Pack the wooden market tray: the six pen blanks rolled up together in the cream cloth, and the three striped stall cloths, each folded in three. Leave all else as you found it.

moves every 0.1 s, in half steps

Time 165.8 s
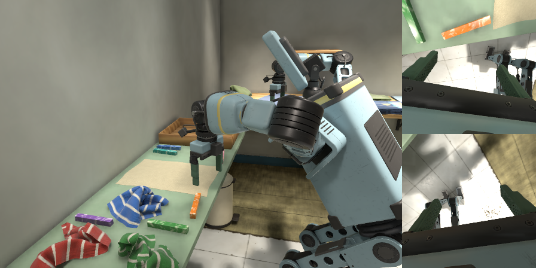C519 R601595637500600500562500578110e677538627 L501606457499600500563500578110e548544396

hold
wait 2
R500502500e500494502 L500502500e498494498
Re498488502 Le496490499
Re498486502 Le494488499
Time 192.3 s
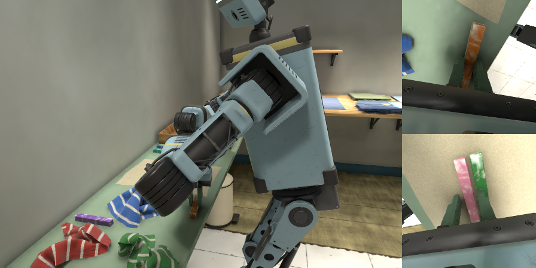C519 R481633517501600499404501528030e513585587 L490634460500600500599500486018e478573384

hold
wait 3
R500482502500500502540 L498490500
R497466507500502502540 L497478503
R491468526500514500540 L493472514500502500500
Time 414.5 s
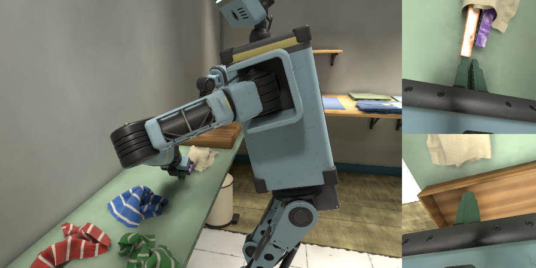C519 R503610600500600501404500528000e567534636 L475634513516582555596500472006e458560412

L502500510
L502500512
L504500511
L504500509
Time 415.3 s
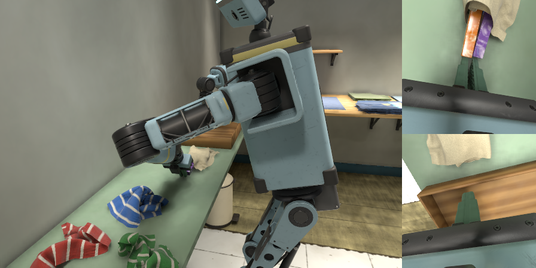C519 R503610600500600501404500528000e567534636 L476634518516582555596500472006e457562416

L502498510502500500500
L502496512
L502496512502500500500
L502496512502500500500
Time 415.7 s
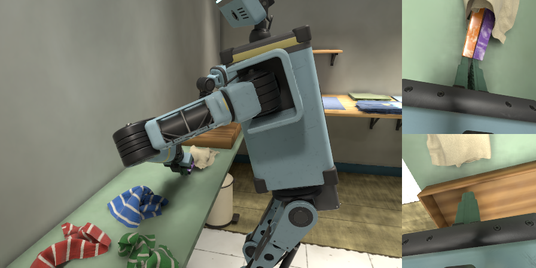C519 R503610600500600501404500528000e567534636 L477634520516581556596500472006e457562418

L504496511504500499500
L504494511506500499500
L502492510506500499500
L502492510505500497500
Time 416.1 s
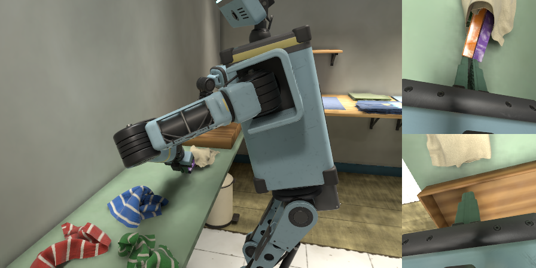C519 R503610600500600501404500528000e567534636 L477632523517579559596500472006e457563418

L504494509503500497500
L504496511504500499500
L505494513510500498500
L503496514515500495500
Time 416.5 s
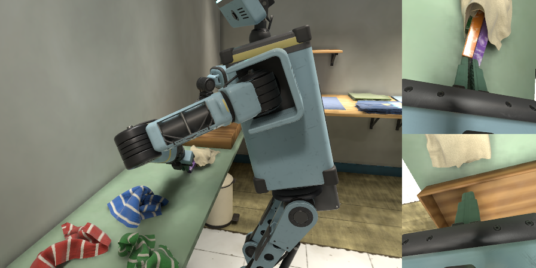C519 R503610600500600501404500528000e567534636 L478631525519575564596500472006e458564419

L503496514519500494500
L505496513519500494500
L502498512518500496500e503508495
L502498508512500498500
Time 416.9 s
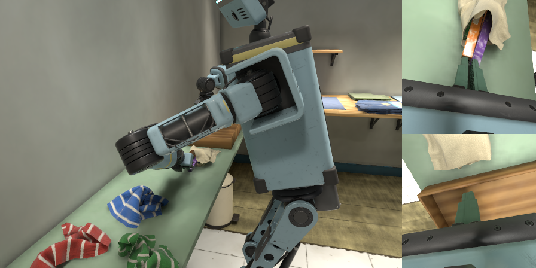C519 R503610600500600501404500528000e567534636 L479630528521565573596500472006e459566417

L501500504
hold
hold
hold
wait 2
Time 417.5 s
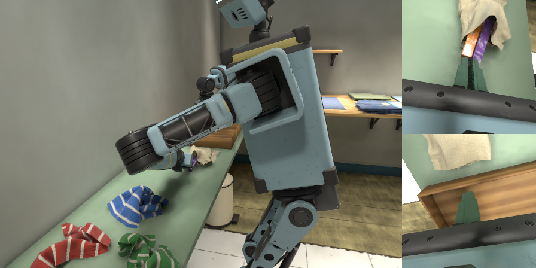C519 R503610600500600501404500528000e567534636 L479630528522564573596500472006e459566417

R500500498500506500532 L497496484492500502526
R501500494500514500500 L491492469484498503500
R500500490500522500500 L488488464478494505500
R499502488500528500500 L493488467476488503500
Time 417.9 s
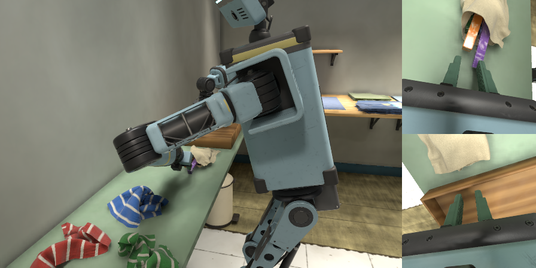C519 R503610599500600501407500537031e567534636 L478629523519572567597499474032e458563414

R501502485500528500500 L496484482478480501500
R501500485498528500500 L500484498480472500500
R499500488498530500500 L503484503480470500500
R499500488500530500500 L502484502481470498500
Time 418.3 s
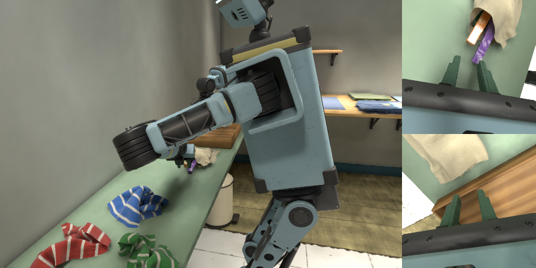C519 R503611596500600500418500557032e565535636 L477625521507582557600496493032e458563416

R501500487500528500500 L500482502481470498500
R501502485500528500500 L502484502481470498500
R499502486500528500500 L504484501482470500500
R499500486500528500500 L504484501481472498500e492488540
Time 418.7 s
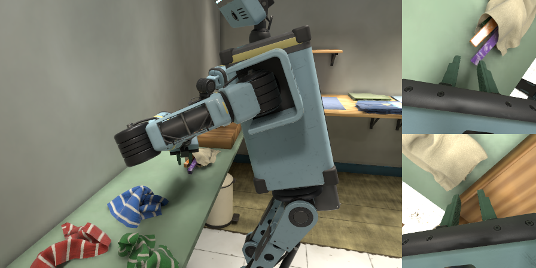C519 R503611593500600501432500574032e563535636 L478622521496589545598496517032e457564423

R499500488500530500500 L504482501481472498500e493484544
R501500487498530500500 L504482499481472498500e493488544
R501502485498528500500 L506484499481470498500e495492546
R501500485500528500500 L506484501483470497500
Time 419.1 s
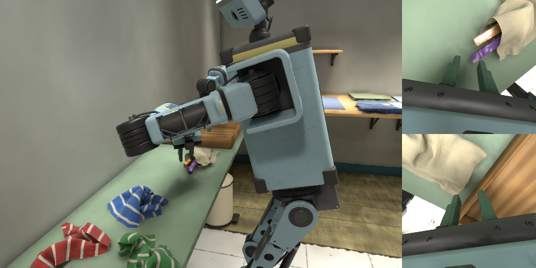C519 R503611590500600500450500587032e561535636 L479618521490595530592497539032e455561433

R499500486500530500500 L505484505485470497500
R501502487500530500500e487492499 L507490505487470495500
R499500488500528500500e487492499 L510492508490468492500
R499500488500528500500 L510494508492466491500
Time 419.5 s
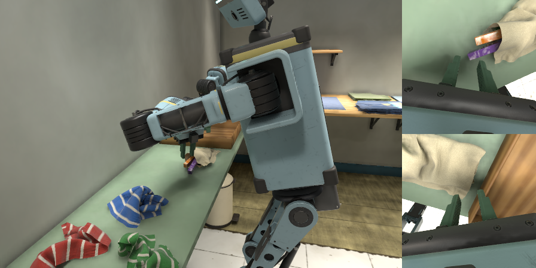C519 R503611587500600500471500596032e558534635 L481615522488598518580498560032e456561442

R501500485500528500500 L510492510494468491500
R501502485498528500500 L510494510494468491500
R499500488498530500500 L510494510492468491500
R499500488500530500500 L510494510492468491500
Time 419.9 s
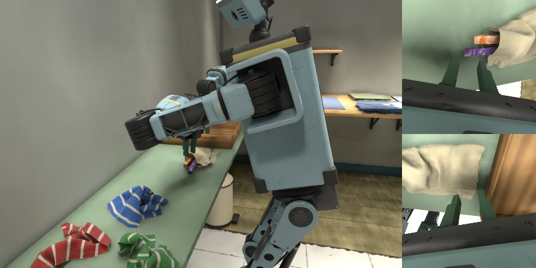C519 R503611584500600500494500600032e557535635 L483613524492599510563497578032e457563448

R501500485500528500500 L510492510492468491500
R501502485500528500500 L510492510494468491500e507500525
R499502488500530500500 L510494510494466491500
R499500488500528500500 L510494510492468493500
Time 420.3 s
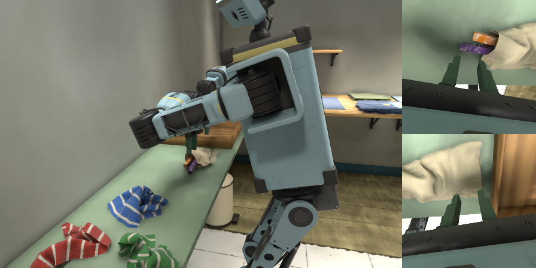C519 R503611581500600500516500599032e554535635 L485612526497600503541498591032e459563453

R502500489498522500500 L510496508495476495500
R500500492498514500500 L508496507497484495500
R499500496500506500500
L500498500500498500500
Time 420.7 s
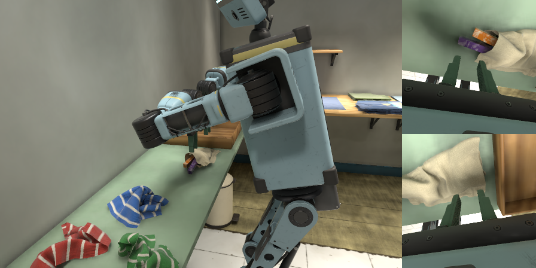C519 R503611579500600500528500596032e553536634 L487611528500600500528500596032e460564456

R500500500500500500500
hold
R502502500500500500497 L500502502500500500497
R512510499500500500497 L510510508
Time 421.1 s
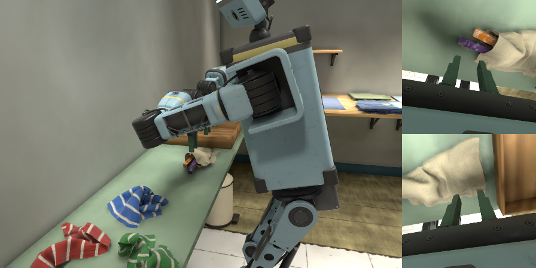C519 R503611579500600500528500596029e553536634 L487611528500600500528500596029e460564456

R523522501 L522520516
R535534503 L534530524
R546542503 L541538528
R543546501 L539542529
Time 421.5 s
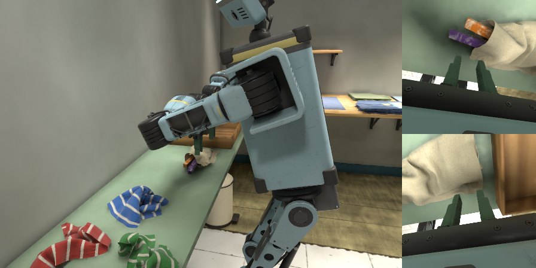C519 R511618580500600500528500596029e558539635 L494617532500600500528500596029e464568462

R535552501e515516501 L531548522
R520558500e498516498 L519556514
R510560500e487520497 L509560506
R504550499 L502548502
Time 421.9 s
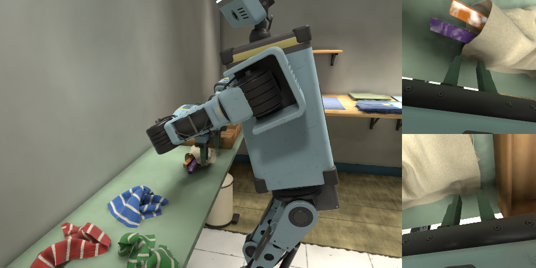C519 R516631580500600500528500596029e558543635 L498629536500600500528500596029e469574465

R500534500 L500534500
R500516500 L498520500
hold
L500500500
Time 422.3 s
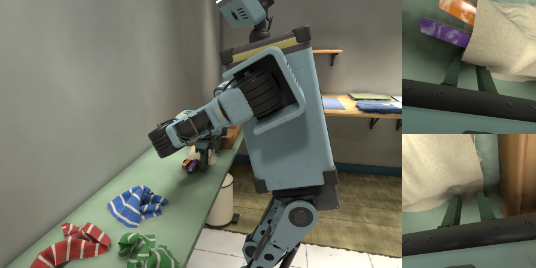C519 R516636580500600500528500596029e557545635 L498634536500600500528500596029e470576465

hold
hold
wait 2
R500502500 L500502500
R500504500
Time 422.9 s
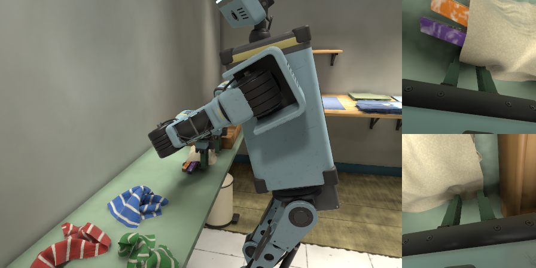C519 R516636580500600500528500596029e557545634 L498634536500600500528500596029e470576465

R500504500 L500504500
R500504500 L500506500
R500504500 L500506500
R500504500 L500504500
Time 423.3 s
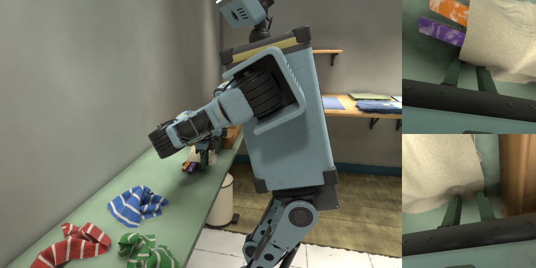C519 R516637580500600500528500596029e556545634 L499635536500600500528500596029e470577464

hold
R500502500
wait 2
R500502500498500500490 L500502500500500500490
R500502500498500500490 L500504500500500500490
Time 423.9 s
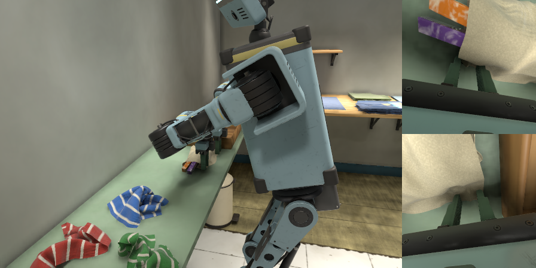C519 R516637580500600500527500596023e557546634 L499636536500600500528500596021e470577464

R500504500500500500490 L500504500500500500490
R500504500500500500490 L500502500500500500490
R500504500500500500491 L500502500500500500492
R500504500500502500495 L498504500500500500495
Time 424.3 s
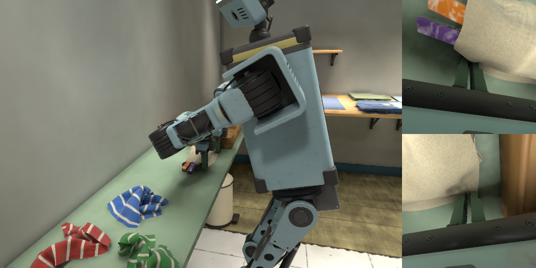C519 R516637580500600500527500596010e556546634 L499636536500600500528500596006e470577464

R500504500500502500495
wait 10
L500506498
hold
L498504498
hold
hold
hold
hold
hold
hold
hold
hold
L500506500
hold
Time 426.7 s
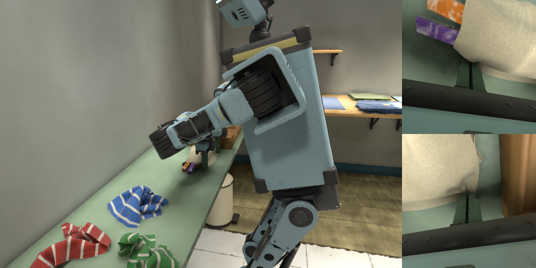C519 R516637580500600500528500596002e556546634 L499636536500600501528499596002e470577464

L498504498
hold
hold
hold
L500506498
hold
hold
hold
L498504498
hold
hold
L500506498
hold
hold
hold
L498504498
hold
hold
L500506498
hold
hold
hold
L498504498
hold
hold
L500506498
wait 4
L498504498
hold
hold
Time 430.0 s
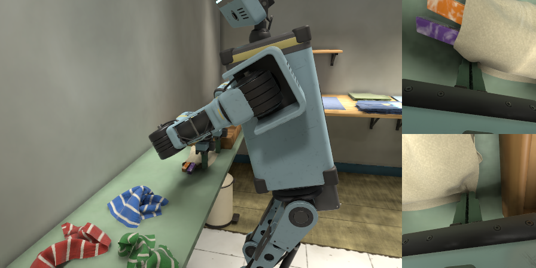C519 R516637580500600500528500596002e556546634 L499636536500600501528499596002e470577464

R497490503 L498490498
R492472502 L496472499498500500500
R488452502500498500500 L494452501
R486442503500498498500 L492442502
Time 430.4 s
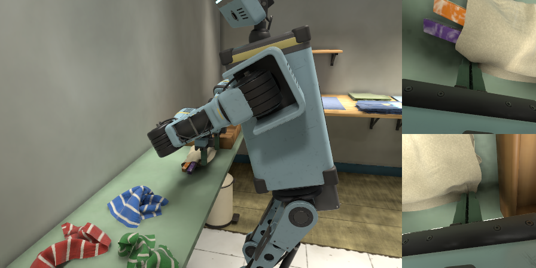C519 R515631580500600500528500596002e558543635 L498630536500600500528500596002e469575465

R477442507 L486440501
R467448507 L478444505498500498500
R459450509 L469448507
R455452510e479474498 L461452510e484464503
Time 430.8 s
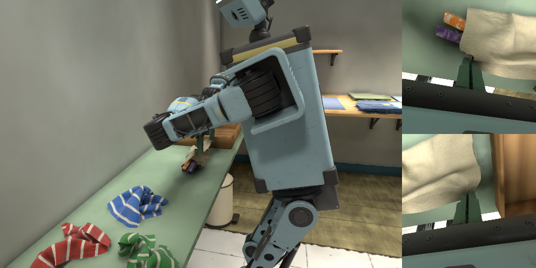C519 R508619581500600499528500596002e557539635 L493617537500600499528500596002e466569466

R453456512 L457456511
R453460510 L455460512
R447470511 L452470512
R440482515 L446480514
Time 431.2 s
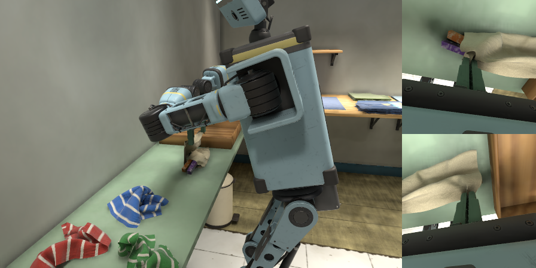C519 R497610584500600499528500596002e551535634 L483608540501600499528500596002e463562466

R436490516 L440488515
R436492516 L438492517500500502500
R436494518e458490486 L438494517
R436498518 L438496517
